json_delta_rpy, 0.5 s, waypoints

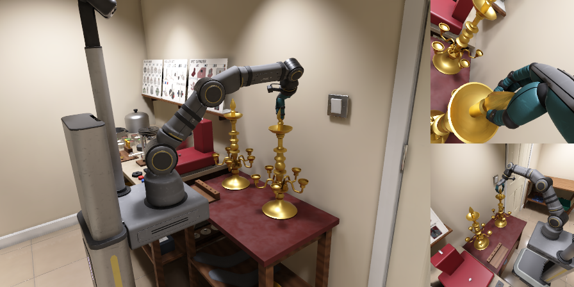R 576 -37 438, 0 1 -100, 56 83 0, 23, tips 12 22 104, 20 57 105, 6 57 105. Base. Camera -271 -860 704, 51 80 -31, 83 -55 -6

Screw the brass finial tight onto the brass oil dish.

{"arm": {"position": {"x": -0.7, "y": 0.8, "z": -0.5}, "rotation": {"roll": -0.5, "pitch": -0.1, "yaw": -58.5}, "grip": 0.10, "thumb": {"thumb_x": 2.0, "thumb_y": 15.4, "thumb_z": -4.1}, "index": {"index_x": -1.2, "index_y": -7.4, "index_z": -1.8}, "middle": {"middle_x": -0.2, "middle_y": -6.6, "middle_z": -1.9}}}
